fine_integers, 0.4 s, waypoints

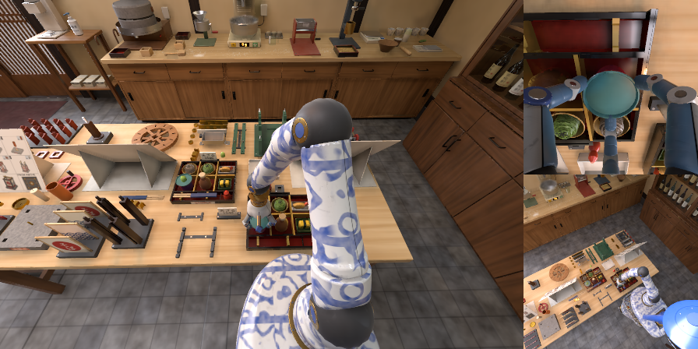R 397 149 67, -1 0 -100, 51 86 0, 68, tips 0 -42 146, 37 20 146, -36 20 146. Base. Camera 17 149 825, 63 -2 -77, -3 -100 0
39743,14855,6702,-8357,-30189,36,6755,0,-4161,14629,3695,2032,14638,-3613,2050,14625,0,0,0

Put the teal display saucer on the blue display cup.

39659,14868,6641,-8360,-30191,34,7342,0,-4496,14659,3975,2214,14670,-3899,2215,14656,3,2,0
